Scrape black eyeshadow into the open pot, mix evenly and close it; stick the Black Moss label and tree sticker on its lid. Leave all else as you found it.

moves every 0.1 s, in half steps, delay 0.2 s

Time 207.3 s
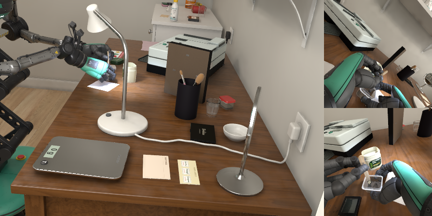C524 R450625613523571567595498470032t515521624i524567625m507568625r490543556l478542551e360596523 L451603618552515416414511450000t515458624i524447625m507446625r489457556l478458551e331600687

hold
hold
hold
hold
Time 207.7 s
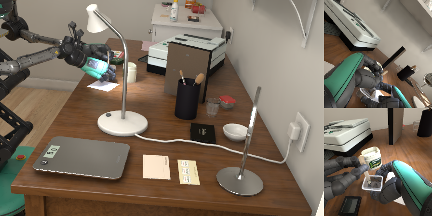C524 R450625613523571567595498470032t515521624i524567625m507568625r490543556l478542551e360596523 L451603618552515416414511450000t515458624i524447625m507446625r489457556l478458551e331600687

hold
hold
hold
hold
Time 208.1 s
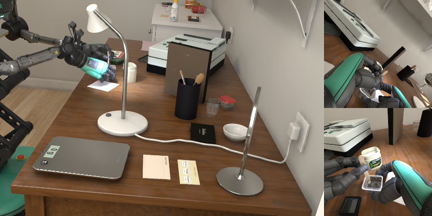C524 R450625613523571567595498470032t515521624i524567625m507568625r490543556l478542551e360596523 L451603618552515416414511450000t515458624i524447625m507446625r489457556l478458551e331600687

hold
hold
hold
hold
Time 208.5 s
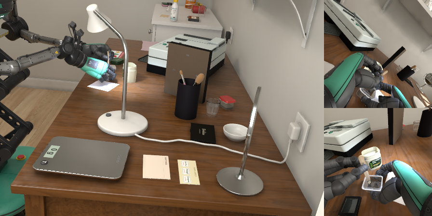C524 R450625613523571567595498470032t515521624i524567625m507568625r490543556l478542551e360596523 L451603618552515416414511450000t515458624i524447625m507446625r489457556l478458551e331600687

hold
hold
hold
hold
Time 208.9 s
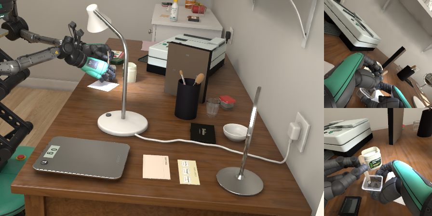C524 R450625613523571567595498470032t515521624i524567625m507568625r490543556l478542551e360596523 L451603618552515416414511450000t515458624i524447625m507446625r489457556l478458551e331600687

hold
hold
hold
hold
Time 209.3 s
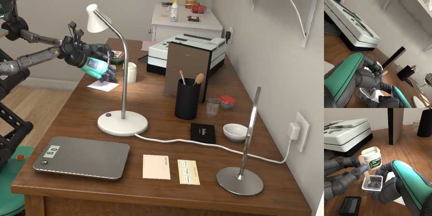C524 R450625613523571567595498470032t515521624i524567625m507568625r490543556l478542551e360596523 L451603618552515416414511450000t515458624i524447625m507446625r489457556l478458551e331600687

hold
hold
hold
hold
